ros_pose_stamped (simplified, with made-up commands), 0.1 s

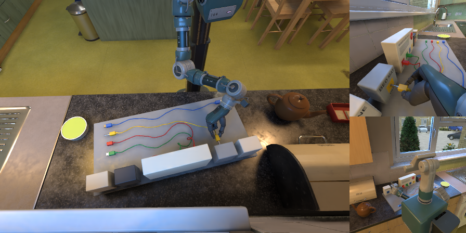R 635 -155 65, 63 -3 -77, -2 -100 2, 5, tips 15 32 124, 16 58 126, 6 45 63, -10 42 56, -22 42 51. Base. Camera 849 -387 769, -45 9 -89, 23 97 -3
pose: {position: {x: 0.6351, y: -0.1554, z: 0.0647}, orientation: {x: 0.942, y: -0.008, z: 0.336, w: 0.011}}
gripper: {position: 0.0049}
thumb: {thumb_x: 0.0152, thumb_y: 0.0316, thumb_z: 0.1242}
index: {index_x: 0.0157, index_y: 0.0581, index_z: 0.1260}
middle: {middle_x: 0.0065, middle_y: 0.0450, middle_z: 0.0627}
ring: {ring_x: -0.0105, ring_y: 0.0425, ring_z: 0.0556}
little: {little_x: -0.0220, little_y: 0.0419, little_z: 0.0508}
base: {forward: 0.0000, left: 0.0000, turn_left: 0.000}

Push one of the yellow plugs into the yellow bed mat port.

pose: {position: {x: 0.6405, y: -0.1551, z: 0.0650}, orientation: {x: 0.942, y: -0.008, z: 0.337, w: 0.011}}
gripper: {position: 0.0000}
thumb: {thumb_x: 0.0171, thumb_y: 0.0474, thumb_z: 0.1195}
index: {index_x: 0.0179, index_y: 0.0429, index_z: 0.1207}
middle: {middle_x: 0.0064, middle_y: 0.0450, middle_z: 0.0625}
ring: {ring_x: -0.0107, ring_y: 0.0428, ring_z: 0.0553}
little: {little_x: -0.0214, little_y: 0.0414, little_z: 0.0513}
base: {forward: -0.0001, left: 0.0001, turn_left: 0.000}
